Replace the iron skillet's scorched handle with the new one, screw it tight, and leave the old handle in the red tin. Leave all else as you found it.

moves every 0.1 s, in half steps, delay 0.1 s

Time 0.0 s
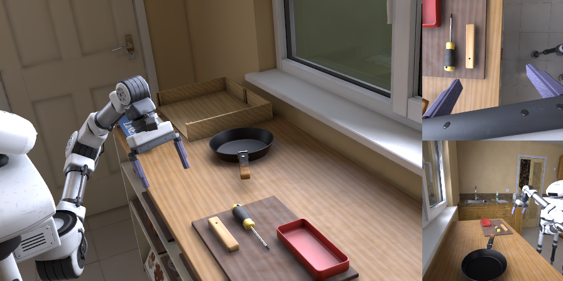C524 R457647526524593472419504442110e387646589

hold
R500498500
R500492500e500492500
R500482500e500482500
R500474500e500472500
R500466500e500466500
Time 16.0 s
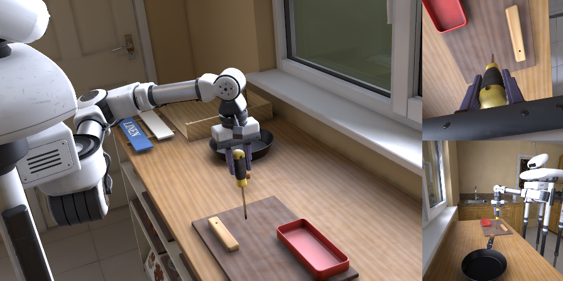C524 R503650531500600500404500473033e415604550

R508434573500536500500e500450491
R511446585500536500500e508466493
R513462594500534500500e511466492
R514474601503534499500e517472493
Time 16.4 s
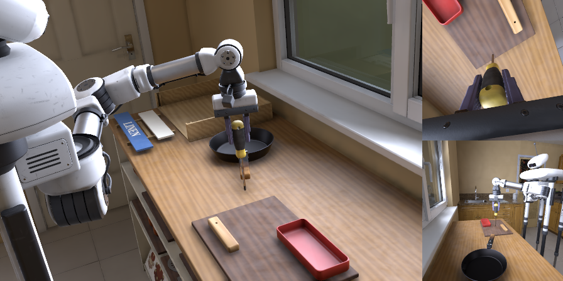C524 R505637548500600499400500500033e415596548

R512480604504534497500
R512488604503534499500
R512496604503534499500
R513500605503534499500
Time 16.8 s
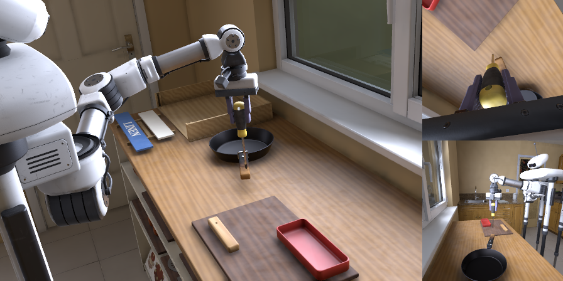C524 R508633571500600499403500525033e420593548

R513506605503534499500
R512510604503534499500
R512514600503532499500
R512514591502528501500
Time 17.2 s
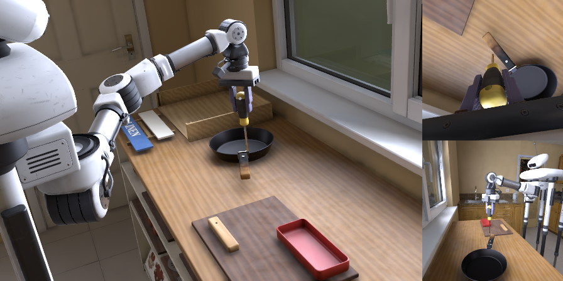C524 R510634593500600499413501549033e432595548

R510514569502522501500
R507512549503516499500
R504506527
R502502508502502501500
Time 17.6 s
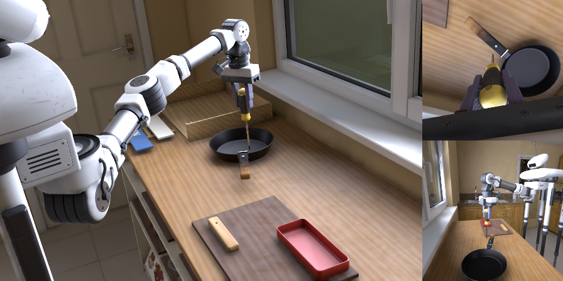C524 R512636607500600499421501561033e449597545

hold
hold
R485502494
R473506487501502498500
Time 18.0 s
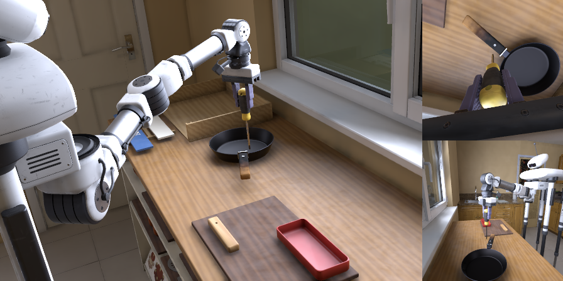C524 R512637607500600500421500562033e450597544

R473508487
R481508490500500500500
R489508492
R493510496
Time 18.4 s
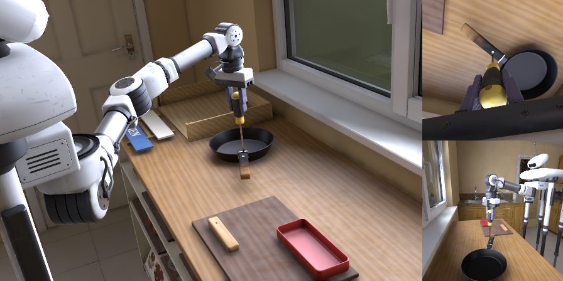C524 R507638605500600501422500562033e439598547

R496510500
R497510501
hold
hold
